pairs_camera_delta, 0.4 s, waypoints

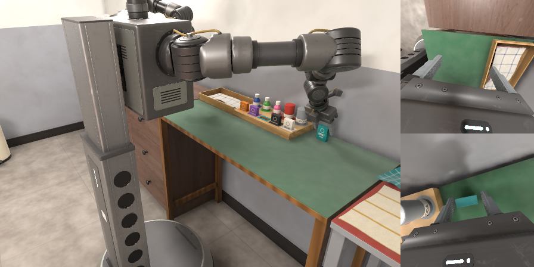R 498 -19 1139, 41 67 61, 53 37 -76, 62. L -69 -301 1466, 2 90 44, 88 -22 41, 110. Base. Camera 547, -2 -90 -44

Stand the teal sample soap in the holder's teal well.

R: position x=+0 y=+1 z=+0 grip=-3 | L: position x=+0 y=+0 z=+0 | base forward=+0 left=+0 turn_left=+0.0
